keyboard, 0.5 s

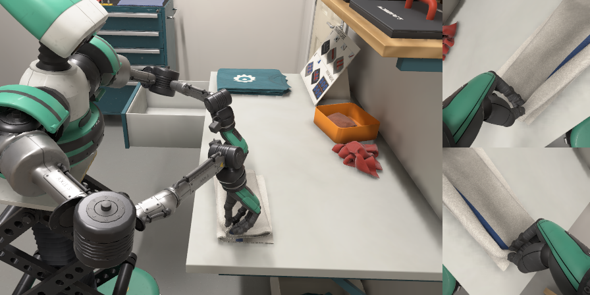R 42 675 755, -34 94 -10, 89 35 29, 0, tips 17 39 124, 22 53 126, 3 48 126, -12 47 121, -28 49 109. L 31 673 1006, -33 94 6, -93 -34 15, 0, tips 16 -36 124, 21 -51 126, 9 -51 125, -13 -47 122, -27 -49 109. Base. Camera 1520, 1 51 86, 100 -2 0

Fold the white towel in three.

R> d4 f12 w1 i3 l8 L> d4 f12 k2 l8
